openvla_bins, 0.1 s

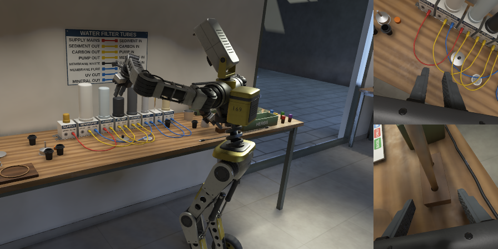R 203 7 2198, 57 60 55, 47 31 -83, 74. L -353 -159 1694, -44 71 55, 62 -21 76, 24. Base. Camera 727, 7 -95 -31

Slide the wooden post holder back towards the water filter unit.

133 133 132 128 128 128 170 128 128 128 128 128 128 55 128 128 128
